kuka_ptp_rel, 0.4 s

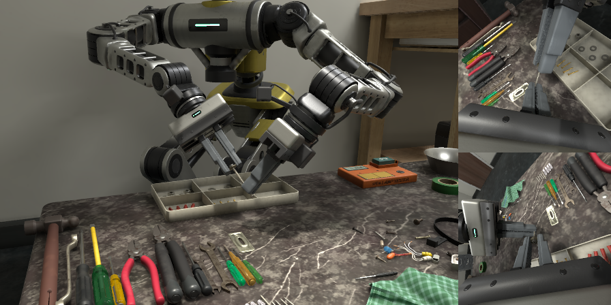R joints 80 -10 -99 59 -92 30 -141, 496 256 525, 23 72 -66, 57 -65 -51, 13. L joints 31 52 -23 86 86 -76 -86, 507 301 497, 29 -55 -79, -94 -1 -34, 2. Torso joints 18. Camera 1112 553 739, -87 -42 -27, -44 90 0

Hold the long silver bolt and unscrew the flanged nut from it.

R: PTP_REL {A1 0.05, A2 0.12, A3 -0.10, A4 0.06, A5 0.32, A6 -0.10, A7 -20.22}
R: GRIP(0.0)
L: GRIP(0.0)
